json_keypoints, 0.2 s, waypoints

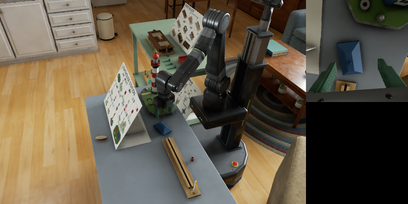R 455 125 839, 0 -1 -100, -97 -26 0, 74. Base. Camera 813 1058 1739, -24 -74 -63, -95 31 -1
{"arm": {"points": [455.1, 125.6, 959.1, 500.3, 137.1, 839.0, 409.6, 112.9, 839.3]}, "base": [0.0, 0.0, 0.000]}

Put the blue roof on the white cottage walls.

{"arm": {"points": [468.3, 149.2, 941.7, 515.0, 162.4, 821.5, 421.2, 134.7, 821.8]}, "base": [0.0, 0.2, 0.000]}
